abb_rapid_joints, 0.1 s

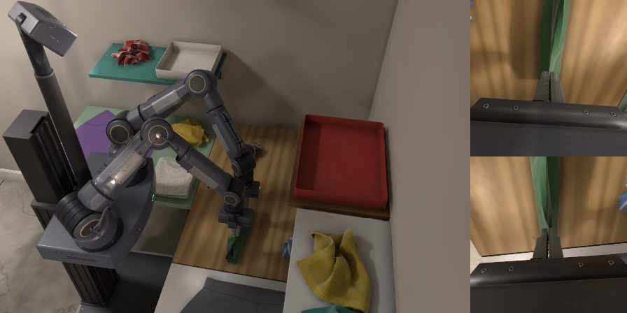R joints -53 77 -51 85 -135 -48 88, 504 -4 852, 2 0 -100, 100 -6 2, 2. L joints 4 56 16 91 -49 47 -50, 517 127 854, 2 0 -100, -100 6 -2, 2. Torso joints 568. Base. Camera 681 -927 2154, -13 70 -70, 99 16 -2
T_ROB_R: MoveAbsJ [-52.6,77.3,-51.5,84.5,-134.9,-48.3,87.9], vmax, fine, tool0;
T_ROB_R: g_MoveTo 1.9;
T_ROB_L: MoveAbsJ [3.5,56.4,15.8,90.5,-49.0,46.7,-49.9], vmax, fine, tool0;
T_ROB_L: g_MoveTo 1.9;
Set_torso [568.0];
Set_base [0.0,0.0,0.0];

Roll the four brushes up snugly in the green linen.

T_ROB_R: MoveAbsJ [-50.0,78.9,-51.8,79.8,-135.4,-51.0,88.5], vmax, fine, tool0;
T_ROB_R: g_MoveTo 3.9;
T_ROB_L: MoveAbsJ [4.0,59.0,16.4,85.6,-47.9,48.9,-52.6], vmax, fine, tool0;
T_ROB_L: g_MoveTo 3.8;
Set_base [0.3,0.0,0.0];
